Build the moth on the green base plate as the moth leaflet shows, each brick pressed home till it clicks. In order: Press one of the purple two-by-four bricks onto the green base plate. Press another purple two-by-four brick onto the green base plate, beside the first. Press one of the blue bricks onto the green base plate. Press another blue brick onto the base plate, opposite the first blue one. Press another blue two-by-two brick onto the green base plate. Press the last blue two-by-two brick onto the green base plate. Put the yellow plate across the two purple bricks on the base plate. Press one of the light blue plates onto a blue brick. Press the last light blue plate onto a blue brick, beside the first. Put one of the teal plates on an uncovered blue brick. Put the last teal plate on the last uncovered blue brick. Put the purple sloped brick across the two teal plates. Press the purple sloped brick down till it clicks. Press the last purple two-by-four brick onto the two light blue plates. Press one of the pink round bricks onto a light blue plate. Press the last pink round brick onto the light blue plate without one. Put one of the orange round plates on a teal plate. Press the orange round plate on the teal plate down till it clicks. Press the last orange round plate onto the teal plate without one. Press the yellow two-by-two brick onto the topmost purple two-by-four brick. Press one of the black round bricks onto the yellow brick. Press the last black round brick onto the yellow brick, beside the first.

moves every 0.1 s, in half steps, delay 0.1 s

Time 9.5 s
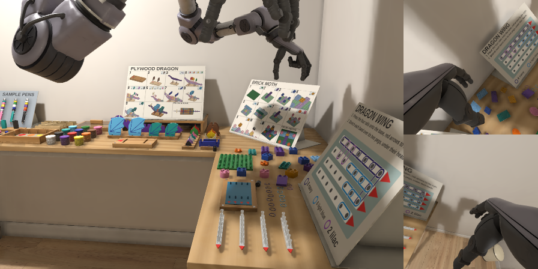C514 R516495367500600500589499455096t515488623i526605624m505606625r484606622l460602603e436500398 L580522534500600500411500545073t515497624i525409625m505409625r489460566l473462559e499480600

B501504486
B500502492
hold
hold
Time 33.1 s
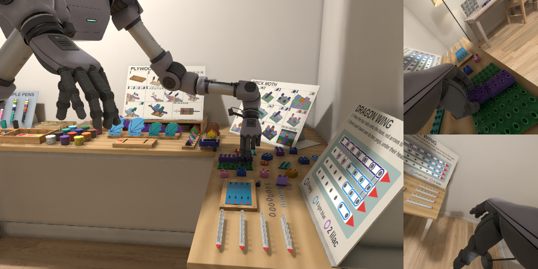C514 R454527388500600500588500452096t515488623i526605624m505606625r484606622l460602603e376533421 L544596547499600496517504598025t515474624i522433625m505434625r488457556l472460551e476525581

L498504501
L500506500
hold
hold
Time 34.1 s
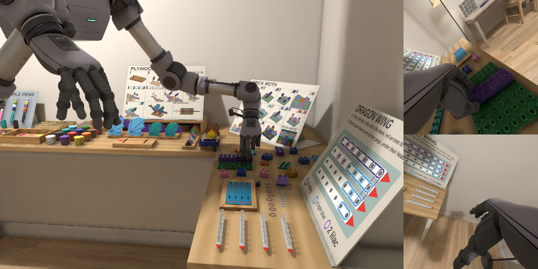C514 R454527388500600500588500452096t515488623i526605624m505606625r484606622l460602603e376533421 L544597547500600496518504598025t515474624i522433625m505434625r488457556l472460551e476525580

hold
L499500498
L499498498
L499498498501500502500
hold
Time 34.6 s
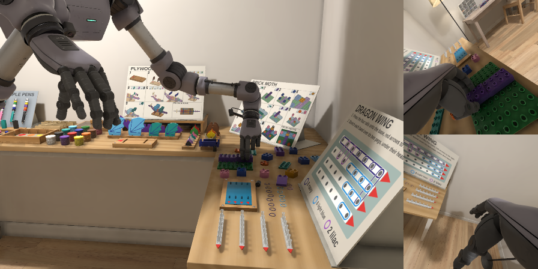C514 R454527388500600500588500452096t515488623i526605624m505606625r484606622l460602603e376533421 L544596547500600496518504598025t515474624i522433625m505434625r488457556l472460551e476525580

L501500502
L501502502
L501504502
L500504500
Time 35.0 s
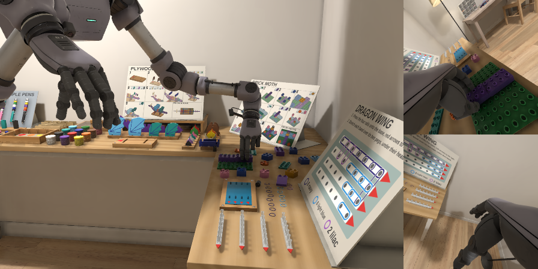C514 R454527388500600500588500452096t515488623i526605624m505606625r484606622l460602603e376533421 L544597547499600497518504598025t515474624i522433625m505434625r488457556l472460551e476525580

L500504500
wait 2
L500508500
L500512500
L500514500
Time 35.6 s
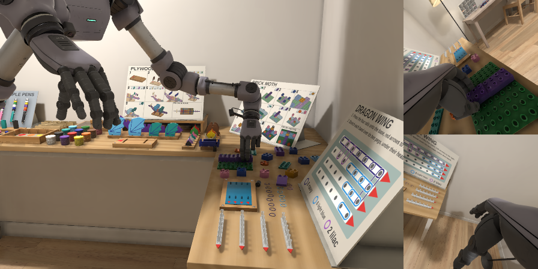C514 R454527388500600500588500452096t515488623i526605624m505606625r484606622l460602603e376533421 L544597547499600496518504598025t516474624i522433625m505434625r488457556l472460551e476525579

L498518501
L498520501
L498522501
L498524501
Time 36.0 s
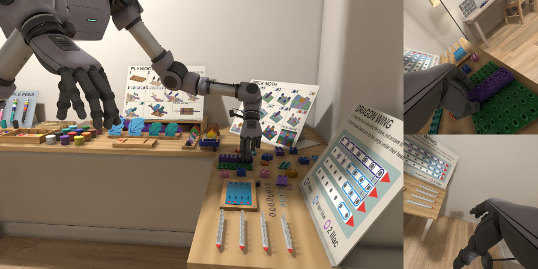C514 R454528388500600500588500452096t515488623i526605624m505606625r484606622l460602603e375533421 L544598547499600496519504598025t516474624i522433625m505434624r488457556l472460551e477525579

L498526501
hold
L494526501
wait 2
L496512502t501480494i499510498m500510497
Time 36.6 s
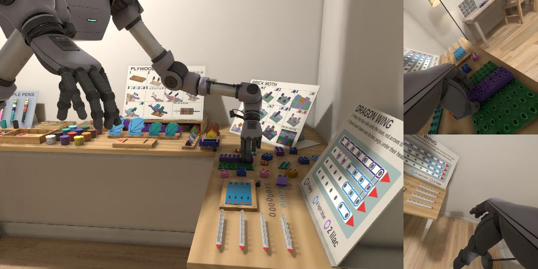C514 R454528388500600500588500452096t515488623i526605624m505606625r484606622l460602603e375533421 L545598547499600496519504598025t516474624i522433625m505434624r488457556l472460551e477525578

L500502500t500499500i500500501m500501500
L500502500t500501500i500499500m500499500
hold
L500502500t500500499i500499499
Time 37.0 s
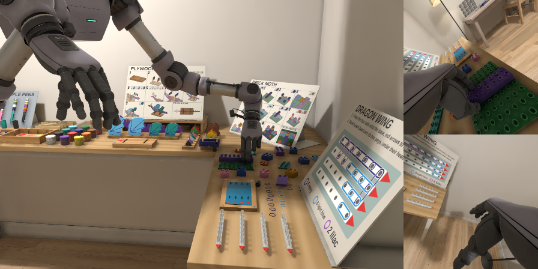C514 R454527388500600500588500452096t515488623i526605624m505606625r484606622l460602603e376533421 L545598547499600497518504598029t516476624i522431625m505432625r488457556l472460551e477525578

Lm500499500
Lt500504500i500495500m500495500
Lt500505500i501494500m500493500r500502505l500501504
Lt499504501i500495501m500495501r500501505
Lt499501501i500499501m500498501r500501505l500501504
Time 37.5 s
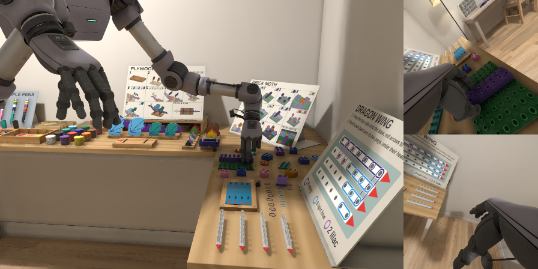C514 R454527388500600500588500452096t515488623i526605624m505606625r484606622l460602603e376533421 L545598547499600497518504598040t516481624i523425625m505426625r488459560l473461553e477525578

L500498500t499501501i500500501m500499501r500501505l500501505
L500484500500498500500m500499500r500501505
L503470503500494500500r500501504l500501504
L510468507500484500500
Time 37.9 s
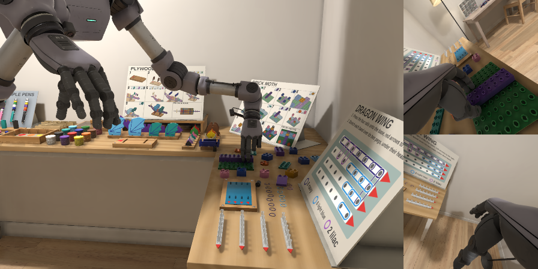C514 R454527388500600500588500452096t515488623i526605624m505606625r484606622l460602603e376533421 L545595547499600497517503599041t515482625i523425626m505425625r489460565l473462558e476525581

L517476508501474502500
L522480510501468502500
L525484513502464499500
L529486515502462499500
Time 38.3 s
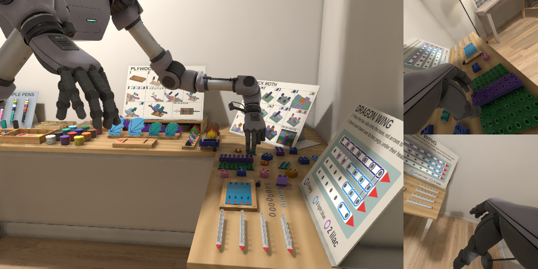C514 R454527388500600500588500452096t515488623i526605624m505606625r484606622l460602603e376533421 L548590548499600497499503600041t515482625i523425626m505425625r489460566l473462559e475524584

L529490515500462500500
L533490514500462500500
L533494514502462499500
L532496516502464499500
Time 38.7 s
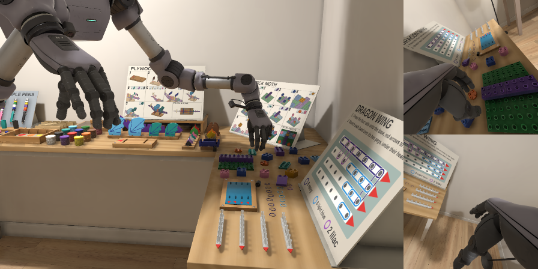C514 R454527388500600500588500452096t515488623i526605624m505606625r484606622l460602603e376533421 L556588552499600498468502595041t515482625i523425626m505425625r489460566l473462559e473524588

L532496516502464499500
L532496516502462499500
L531498515502464499500
L528502514502466499500
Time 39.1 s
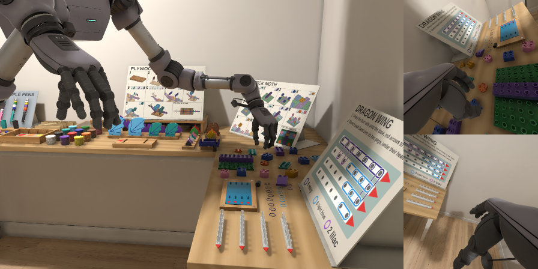C514 R454527388500600500588500452096t515488623i526605624m505606625r484606622l460602603e376533421 L561587555500600499447501585041t515482625i523425626m505425625r489460566l473462559e473524589

L526506510502470499500
L517516508502478499500
L508522503502488499500
L503518501
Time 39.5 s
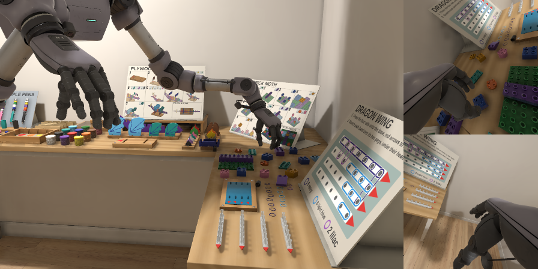C514 R454527388500600500588500452096t515488623i526605624m505606625r484606622l460602603e376533421 L566590557500600500432500573041t515482625i523425626m505425625r489460566l473462559e473525586

hold
L500500500500500500500
hold
L500502500
L501516502
